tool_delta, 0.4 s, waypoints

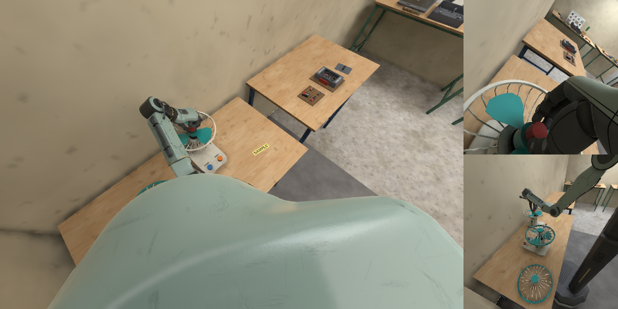R -212 740 547, 0 100 0, 82 0 57, 23, tips 20 35 149, 31 76 150, 8 77 150, -14 52 67. Base. Camera 975, 0 89 46, 100 0 0

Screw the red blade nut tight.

R498501500500500495502t500499500i500501500m500501500r500500500 B500500500
